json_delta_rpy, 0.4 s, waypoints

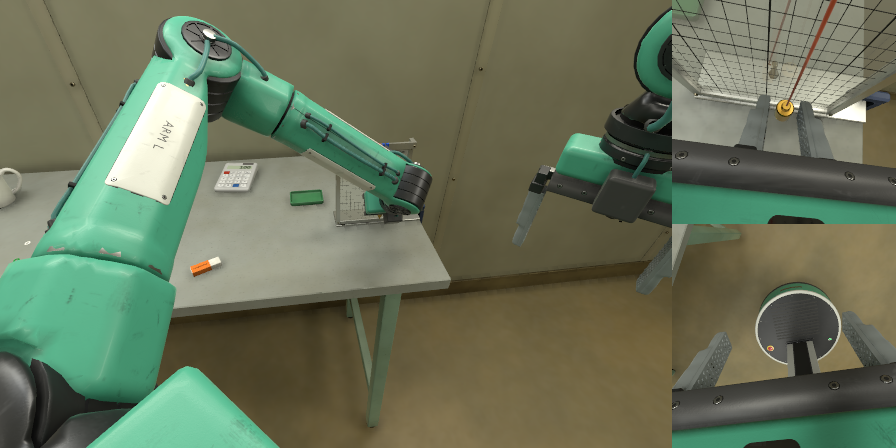R 501 6 268, 0 0 -100, 0 -100 0, 110. L 704 366 56, 49 50 -71, 70 -71 -1, 28. Camera 124 54 524, 62 48 -62, 61 -79 0

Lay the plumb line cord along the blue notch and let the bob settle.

{"right": {"position": {"x": -0.2, "y": 0.2, "z": -0.1}, "rotation": {"roll": 0.0, "pitch": -0.1, "yaw": 0.0}}, "left": {"position": {"x": -10.2, "y": -11.1, "z": 5.7}, "rotation": {"roll": -0.4, "pitch": 0.5, "yaw": 0.0}, "grip": 0.41}}
